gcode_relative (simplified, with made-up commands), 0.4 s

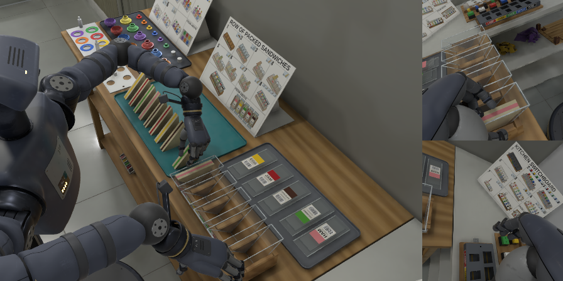R 493 -275 302, 0 0 -100, 100 0 0, 96, tips 15 -12 123, 21 106 124, 4 106 125, -13 107 122, -28 104 102. L 420 203 130, -31 -19 -93, -50 86 0, 20, tips 15 -22 125, 15 -72 125, 7 -44 74, -10 -41 65, -22 -39 59. Base. Camera 492 -704 1111, 1 71 -71, 100 -1 0

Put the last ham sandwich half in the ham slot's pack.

T2 G91 G1 X-39.8 Y80.3 Z-0.1 A6.0 B-10.5 C-0.2 S20.4
